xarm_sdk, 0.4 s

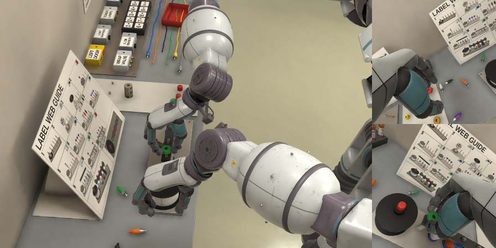R 567 120 986, 0 0 -100, 100 0 0, 18, tips 22 35 153, 34 73 154, 9 73 154. L 535 404 1075, 0 -1 -100, -100 -1 0, 44, tips 21 -26 153, 30 -90 155, 6 -90 154. Base. Camera 438 1240 2088, 5 -74 -67, -100 -8 2
right.set_servo_cartesian([566.6, 119.8, 986.2, 179.8, -0.1, 90.0])
right.set_gripper_position(130)
right.move_thumb(21.7, 34.8, 153.3)
right.move_index(33.9, 73.4, 154.4)
right.move_middle(9.2, 73.4, 154.2)
left.set_servo_cartesian([534.9, 404.2, 1075.5, -179.9, -0.4, -89.7])
left.set_gripper_position(314)
left.move_thumb(21.5, -25.9, 153.1)
left.move_index(30.0, -90.2, 154.5)
left.move_middle(6.0, -90.2, 154.5)
base.move(0.0, 0.0, 0.0)

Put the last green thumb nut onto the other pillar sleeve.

right.set_servo_cartesian([566.8, 119.5, 981.8, 179.8, -0.1, 90.0])
right.set_gripper_position(25)
right.move_thumb(24.8, 59.2, 146.2)
right.move_index(31.6, 60.6, 149.8)
right.move_middle(8.3, 61.8, 149.2)
left.set_servo_cartesian([534.8, 404.1, 1075.2, -179.9, -0.4, -89.7])
left.move_thumb(21.6, -25.1, 153.0)
left.move_index(30.0, -89.7, 154.5)
left.move_middle(6.1, -90.2, 154.4)
